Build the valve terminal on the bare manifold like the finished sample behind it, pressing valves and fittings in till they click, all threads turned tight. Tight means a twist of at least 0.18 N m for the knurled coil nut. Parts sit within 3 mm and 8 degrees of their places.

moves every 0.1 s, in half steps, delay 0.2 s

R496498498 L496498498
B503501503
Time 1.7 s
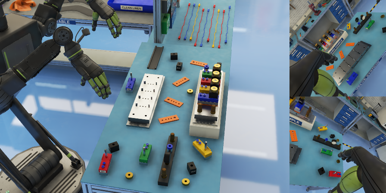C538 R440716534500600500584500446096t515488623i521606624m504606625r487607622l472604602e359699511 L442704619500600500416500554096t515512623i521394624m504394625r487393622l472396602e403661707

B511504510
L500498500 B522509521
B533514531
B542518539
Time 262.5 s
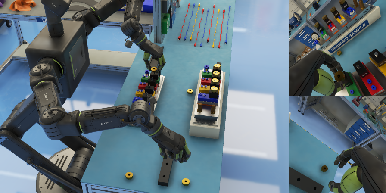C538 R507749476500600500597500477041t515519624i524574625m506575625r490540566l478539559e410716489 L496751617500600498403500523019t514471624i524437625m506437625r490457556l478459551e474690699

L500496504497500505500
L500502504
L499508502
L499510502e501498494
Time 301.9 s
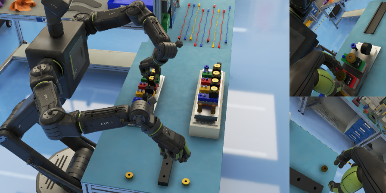C538 R507749476500600500597500477041t515519624i524574625m506575625r490540566l478539559e410716489 L493753602500600500574500433024t513473624i525431626m505436624r490457556l478459551e479697648

Lr500500504l501502505
Li500501499r500501503l500500503
Lr500500502l500500503
Lr500500502
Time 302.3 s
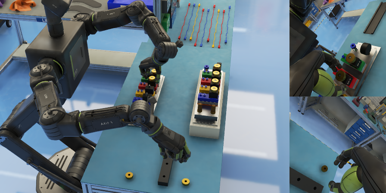C538 R507749476500600500597500478041t515519624i524574625m506575625r490540566l478539559e410716489 L493753602500600500574500433039t514480624i524426626m506427625r490459562l478461557e479697648

Lr500500502l501500502
Lr500500502
Ll501500501
L500498504r500501501
L501498507501494498500
L501500507501460498500
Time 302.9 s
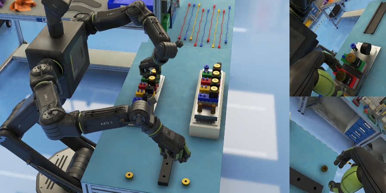C538 R507749476500600500597500477041t515519624i524574625m506575625r490540566l478539559e410716489 L493753602500600500574500433039t515480624i524426625m506427625r490459566l479461560e479697648

L500500504499424497500e509502531
L500500504498406499500
L498498504498404499500e521520571
L498498504498404499500e524534583
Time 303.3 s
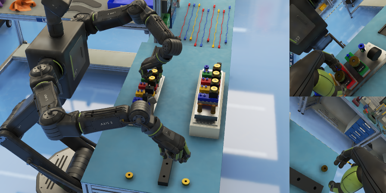C538 R507749476500600500597500477041t515519624i524574625m506575625r490540566l478539559e410717489 L494753603501600501597499474039t515480624i524426625m506427625r490460566l479461560e481698655

L498498504498404499500e515530592
L498498504498404499500e507524595
L498496504499404497500
L498498504499404497500
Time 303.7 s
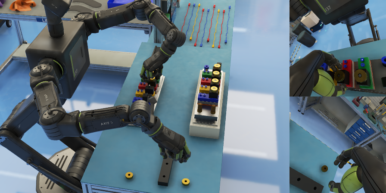C538 R507749476500600500597500477041t515519624i524574625m506575625r490540566l478539559e410717489 L494753603500600501589500545039t515480624i524426625m506427625r490460566l479461560e484703675

L498498504496412498500e478472576
L498498504496444498500
hold
L497500501500498500500
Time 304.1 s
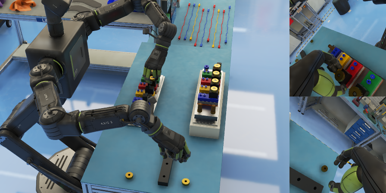C538 R507749476500600500597500478041t515519624i524574625m506575625r490540566l478539559e410716489 L494753603500600500548500588039t515480624i524426625m506427625r490460566l479461560e481699690

hold
Lt500494500i500505500m500506500
L498496504t500488500i500511500m500512500
Lt500488500m500512500
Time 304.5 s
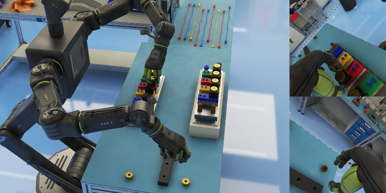C538 R507749476500600500597500477041t515519624i524574625m506575625r490540566l478539559e410716489 L494753603500600500547500588037t515479624i524427625m506428625r490460566l479461560e481699691

L499496502t500489500i500511500m500505500
Lt501501500i499499500
Lt501490497i499503499m500506497r500500499l500500499
Lt502480492i498508496m499511495r500500497l500500497
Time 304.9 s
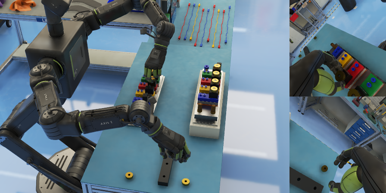C538 R507749476500600500597500477041t515519624i524574625m506575625r490540566l478539559e410716489 L494753603500600500548500588020t514471625i525436626m506436626r490460566l479461560e481699690

L499498502500510500500t503476491i498511496m499512494l501500497
L497498501500520500500t503476491i498512496m499513495r500500497
L497496501499530502500r500500497l501499497
L497496501499538502500i498513496
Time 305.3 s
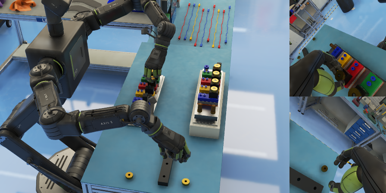C538 R507749476500600500597500477041t515519624i524574625m506575625r490540566l478539559e410716489 L494753603500600500554500584017t515469624i523436625m506438625r490460563l479461557e482700689

L497496501500544500500t501476491r500500497
L496496503500542500500t499474490i498515496m500512495r500499497l500500498e508508462
L496496503500526500500i499515495m500510495l500500498
Lt496474490r500499497l500500498
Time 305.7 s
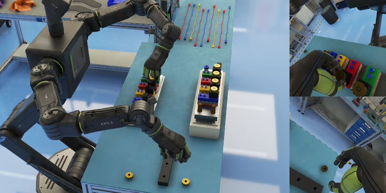C538 R507749476500600500597500477041t515519624i524574625m506575625r490540566l478539559e410717489 L494753603500600500577500564017t519469624i523435625m506440625r490460560l479460554e484704682

Lm500509496l500499498
hold
hold
L498496504500512500500t496473489r500498499l500499499
L498496504500528500500
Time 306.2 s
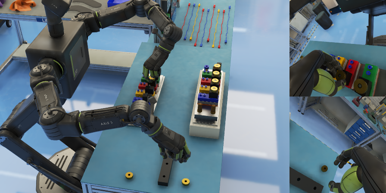C538 R507749476500600500597500477041t515519624i524574625m506575625r490540566l478539559e410717489 L494753603500600500579500561016t518469624i524436625m506440625r490459557l478459552e484704681

L496496503502540501500
L496496503502544501500t494474489e503504453
L496496503500530500500
hold
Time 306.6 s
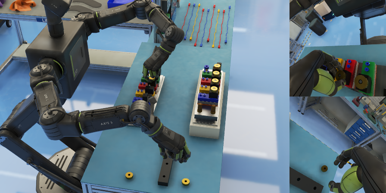C538 R507749476500600500597500477041t515519624i524574625m506575625r490540566l478539559e410717489 L494753603500600500591500542016t518469624i525436625m505440625r490457556l478458551e485705673

hold
R508518502 Lt494481493i498511497m500507497
R521542497 Lt498493498i499504499m500502499
R536570495 Lt500501500i500499500m500499500
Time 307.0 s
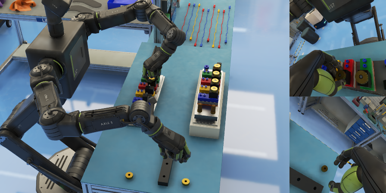C538 R508750476500600500597500477041t515519624i524574625m506575625r490540566l478539559e411717489 L494753602500600500594500535016t518469624i525435625m505440625r490457556l478458551e485705672

R543584494 Lt500503500i500497500m500497500
R536576495 Lt500505500i500495500m500495500
R526552497 Lt498508500i500491500m501488500r500500503l500502504
R513524500 Lt497507500i499495500m502487500r500501504l500501503
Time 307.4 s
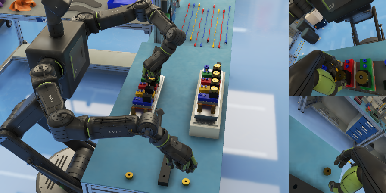C538 R516766474499600500597501478041t515519624i524574625m506575625r490540566l478539559e418723492 L494753603500600500594500534021t519472624i525433625m505438625r490457556l478458551e485705672

R504506502 L498496504t497504500i499498500m502492500r500502507l501502506
L499482502m501499500r500501504l501500503
L500466504500496500500i500501500r499500504l500500503
L503466513500486500500r500500502l500500502
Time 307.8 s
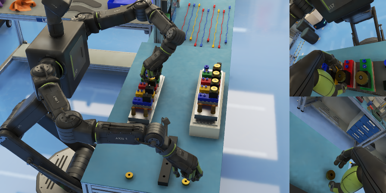C538 R519771473500600500597500478041t515519624i524574625m506575625r490540566l478539559e420725493 L494752603500600500594500534037t516479624i524427625m507426625r490459561l478460555e485704672

L509474522501474498500r500500502
L515480537501456498500e490486560
L522484551498438499500r500501501l501500501e483482583
L525488557498430499500r500501501e475484595
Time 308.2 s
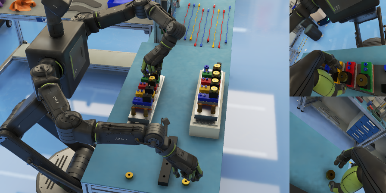C538 R518771473500600500597500478041t515519624i524574625m506575625r490540566l478539559e420725493 L496746606500600501588500547036t515479624i524428625m507428625r490459564l478460558e484701680

L524492559500428500500l500500501e470488592
L525496557500428500500r500500501e463488589
L525498557499428497500r500500501
L525498557499428497500
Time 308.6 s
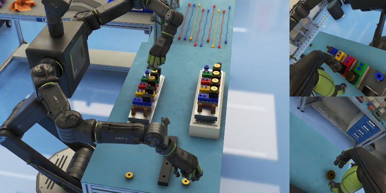C538 R518771473500600500597500478041t515519624i524574625m506575625r490540566l478539559e420725493 L501744618499600500552500585036t515479624i524428625m507428625r490460565l479460559e477698701

L524498559501428498500e453488568
L526498560500426500500e451482558
L527498558498426499500e452482552
L527500558501426498500
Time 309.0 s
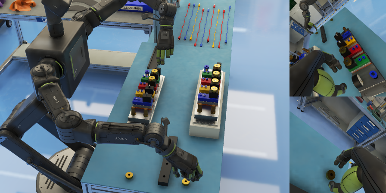C538 R518771473500600500597500478041t515519624i524574625m506575625r490540566l478539559e421725493 L507744630500600501500499600036t515479624i524428625m507428625r490460566l478460559e466695716

L525502557501426498500
L525502557499428497500e470510534
L525500557499428497500e479520530
L527502558501426498500e485516522
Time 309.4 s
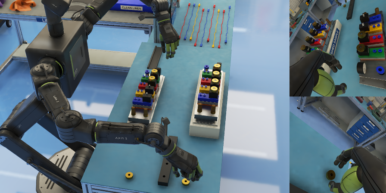C538 R518771473500600500597500478041t515519624i524574625m506575625r490540566l478539559e421725493 L513745643499600500447500585036t515479624i524428625m507428625r490460566l478460559e457694725

L526502555501426498500e490508511
L526502555501426498500
L528502556501426498500
L526502555499426497500e509504495
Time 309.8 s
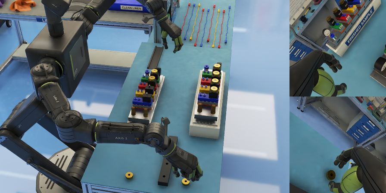C538 R519771474500600500597500478041t515519624i524574625m506575625r490540566l478539559e421725493 L519746655499600500410500544036t515479624i524428625m507428625r490460566l478460559e454697729

L525504557501426498500
L524504554501430498500
L523504549501436498500
L518504540500448500500
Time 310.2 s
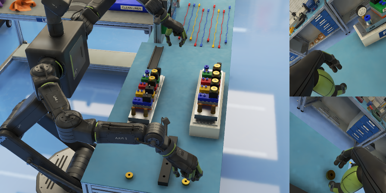C538 R519771474500600500597500478041t515519624i524574625m506575625r490540566l478539559e421725493 L525748668500600500401500490036t515479624i524428625m507428625r490460566l478460559e456696727

L514502531500460500500
L505500516500478500500
hold
L497498501
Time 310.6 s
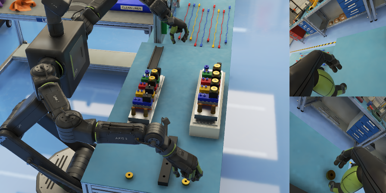C538 R519771473500600500597500478041t515519624i524574625m506575625r490540566l478539559e421725493 L528749675500600499410499456036t515479624i524428625m507428625r490460566l478460559e459696725

hold
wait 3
L498498499
hold
hold
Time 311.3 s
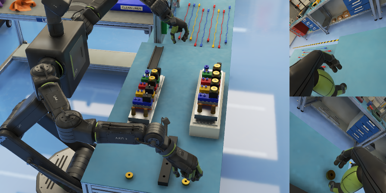C538 R518771473500600500597500478041t515519624i524574625m506575625r490540566l478539559e421725493 L528749675500600500411499455036t515479624i524428625m507428625r490460566l478460559e459695724

hold
R497500501
R497504501
R500508500
R500508500
R500508500
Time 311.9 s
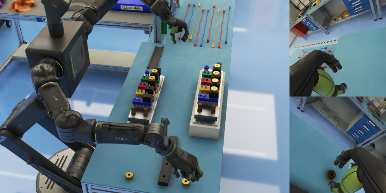C538 R518772473500600500597500478041t515519624i524574625m506575625r490540566l478539559e421725493 L528749675499600500411499455036t515479624i524428625m507428625r490460566l478460559e459695724

R498508499
R498508499501500498500
R497508501
R497510501
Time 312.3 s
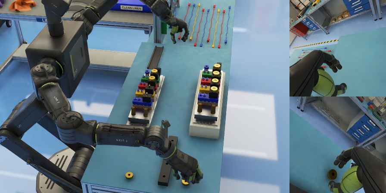C538 R519775473500600500597500478041t515519624i524574625m506575625r490540566l478539559e421726493 L528749675499600500411499455036t515479624i524428625m507428625r490460566l478460559e459695724

R500510500
R500508500
R499508502
R497508501
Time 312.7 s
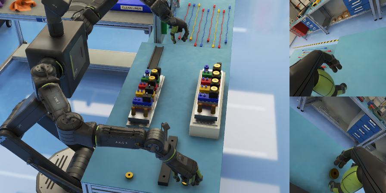C538 R519777473500600500597500478041t515519624i524574625m506575625r490540566l478539559e421728493 L528749675499600500411499455036t515479624i524428625m507428625r490460566l478460559e459695724

R497508501
R497510501
R499498502
Rt500501501
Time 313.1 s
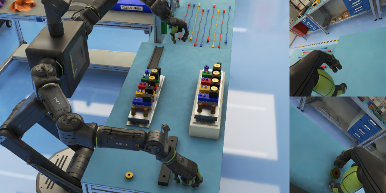C538 R519779473501600500597499478041t515519624i524574625m506575625r490540566l478539559e421728493 L528749675500600499411499455036t515479624i524428625m507428625r490460566l478460559e459695724

hold
hold
R496498500
hold
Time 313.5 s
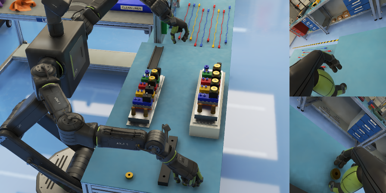C538 R519779473500600500597500478041t515519625i524574625m506575625r490540566l478539559e421728493 L529749675499600500411499455036t515479624i524428625m507428625r490460566l478460559e459695724

hold
R496496500
Rt500513500i500489500m501489500
R497494501
Rt500513500i500488500m500488500
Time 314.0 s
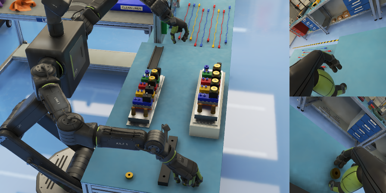C538 R519779473500600500597500478039t515520625i524574625m506574625r490540566l478539559e421728493 L529749675499600500411499455036t515479624i524428625m507428625r490460566l478460559e459695724

Rt500503499i500499500m500499500
Rt501507497i499498499m499499499r500501498l501501499
Rt502513496i499496498m500497498r500500497l501501497
Rt502513496i499493498m500495498
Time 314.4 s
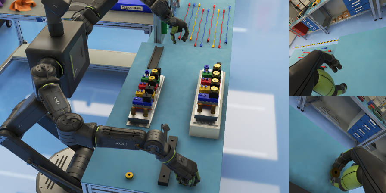C538 R519778473500600500597500478021t515529625i524566626m506565626r490540566l478539559e421728493 L528749675499600500411499455036t515479624i524428625m507428625r490460566l478460559e459695724

Rt501512497i499491498m500494498r500500497
Rm500493498r500500497l500500498
Rl500500498
Rt502513496m500495498r500500497l500500498
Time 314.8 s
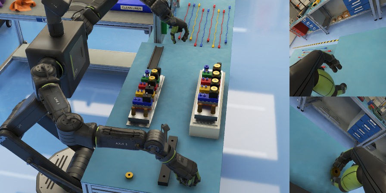C538 R519778473500600500597500478019t515531624i524566625m506564625r490540563l479540556e421728493 L528749675499600500411499455036t515479624i524428625m507428625r490460566l478460559e459695724

R498486504l500501498
R497468505
R494452517r500501497l500501498
R486442538499496502500
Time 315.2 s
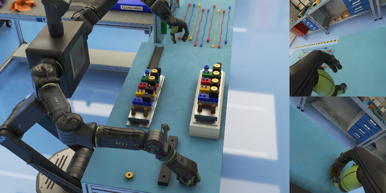C538 R519777473500600500597500478019t515531624i524565626m506564625r490540560l479540554e420727493 L528749675499600500411499455036t515479624i524428625m507428625r490460566l478460559e459695724

R478440563499492502500
R471440586500490500500r500501499l500501499
R466448601500488500500
R464456609500486500500e479482492
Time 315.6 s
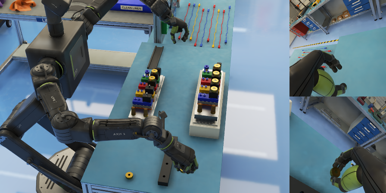C538 R515765483500600500598500481019t515531624i524565626m506564625r490541557l478541552e415723490 L528749675499600500411499455036t515479624i524428625m507428625r490460566l478460559e459695724

R464464614502486501500r499501499l500500499e487482496
R464468614502486501500e490484497
R463474616501486503500
R460476616501486503500
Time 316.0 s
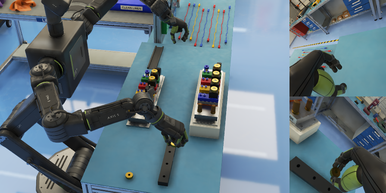C538 R508756507500600499600500491019t515531624i524565626m506564625r490542556l478542551e411719489 L528749675499600500411499455036t515479624i524428625m507428625r490460566l478460559e459695724

R460478616502486501500
R463478616502486501500
R463482616502486501500
R462486617500486500500e538480519
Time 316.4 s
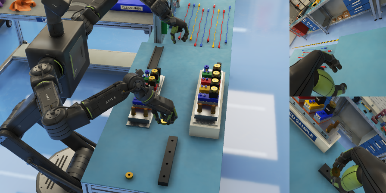C538 R500751532500600500600500501019t515531624i524565626m506564625r490542556l478542551e414717490 L528749675499600500411499455036t515479624i524428625m507428625r490460566l478460559e459695724

R460488616500486500500e544476524
R460488616501486503500
R464492605502488501500
R470500588502490501500
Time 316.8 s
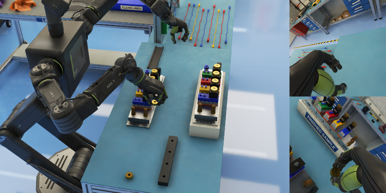C538 R492748557500600499599500512019t515531624i524565626m506564625r490542556l478542551e424713495 L528749675499600500411499455036t515479624i524428625m507428625r490460566l478460559e459695724

R480502559500492500500
R489500526
hold
hold
